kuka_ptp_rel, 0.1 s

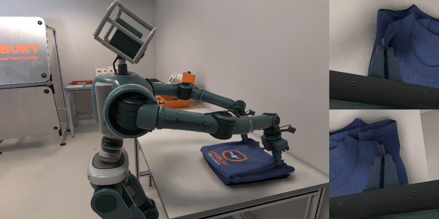R joints 79 10 -86 35 -108 67 24, 696 -158 85, 32 -4 -95, 6 -100 6, 4. L joints 86 1 -106 38 -96 65 46, 670 70 86, 31 7 -95, 8 -100 -5, 4. Torso joints 423. Base. Camera 30 -895 581, 18 94 -28, 98 -19 -1

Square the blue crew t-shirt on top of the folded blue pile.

R: PTP_REL {A1 -0.10, A2 -0.02, A3 -0.07, A4 -0.08, A5 -0.37, A6 -0.97, A7 0.14}
R: GRIP(5.6)
L: PTP_REL {A1 -0.07, A2 -0.11, A3 -0.23, A4 -0.09, A5 -0.60, A6 -0.82, A7 0.44}
L: GRIP(0.0)
